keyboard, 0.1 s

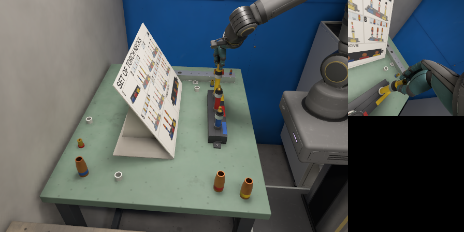R 159 457 824, 0 100 -1, -18 1 98, 12, tips 13 26 105, 20 50 106, 5 50 106. Base. Camera 627, 0 64 77, 100 0 0

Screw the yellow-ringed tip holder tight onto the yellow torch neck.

> s1 q10 z11 thumb 0 -1 0 index 0 3 0 middle 0 2 0
